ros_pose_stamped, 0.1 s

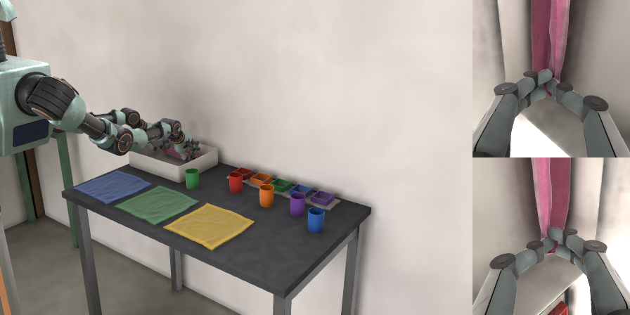R 781 -94 60, 67 12 -73, 74 0 68, 0, tips 0 -5 143, 12 5 148, -12 11 143. L 780 87 59, 67 -11 -73, -74 0 -67, 0, tips 0 2 144, 12 -7 148, -12 -13 143. Base. Camera -639 -1422 844, 73 56 -38, 61 -79 -1
right_pose: {position: {x: 0.7810, y: -0.0940, z: 0.0600}, orientation: {x: 0.642, y: 0.673, z: 0.295, w: 0.217}}
right_gripper: {position: 0.0000}
right_thumb: {thumb_x: 0.0000, thumb_y: -0.0050, thumb_z: 0.1433}
right_index: {index_x: 0.0115, index_y: 0.0049, index_z: 0.1476}
right_middle: {middle_x: -0.0115, middle_y: 0.0114, middle_z: 0.1434}
left_pose: {position: {x: 0.7798, y: 0.0874, z: 0.0591}, orientation: {x: -0.646, y: 0.671, z: -0.292, w: 0.217}}
left_gripper: {position: 0.0000}
left_thumb: {thumb_x: 0.0000, thumb_y: 0.0022, thumb_z: 0.1441}
left_index: {index_x: 0.0115, index_y: -0.0071, index_z: 0.1482}
left_middle: {middle_x: -0.0115, middle_y: -0.0131, middle_z: 0.1430}
base: {forward: 0.0000, left: 0.0000, turn_left: 0.000}

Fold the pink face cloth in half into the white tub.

right_pose: {position: {x: 0.7678, y: -0.0946, z: 0.0478}, orientation: {x: 0.651, y: 0.676, z: 0.276, w: 0.205}}
right_thumb: {thumb_x: 0.0000, thumb_y: 0.0196, thumb_z: 0.1274}
right_index: {index_x: 0.0115, index_y: -0.0227, index_z: 0.1319}
right_middle: {middle_x: -0.0115, middle_y: -0.0007, middle_z: 0.1380}
left_pose: {position: {x: 0.7666, y: 0.0874, z: 0.0476}, orientation: {x: -0.651, y: 0.678, z: -0.274, w: 0.203}}
left_thumb: {thumb_x: 0.0000, thumb_y: -0.0246, thumb_z: 0.1253}
left_index: {index_x: 0.0115, index_y: 0.0222, index_z: 0.1316}
left_middle: {middle_x: -0.0115, middle_y: -0.0030, middle_z: 0.1387}
base: {forward: -0.0001, left: -0.0002, turn_left: 0.000}
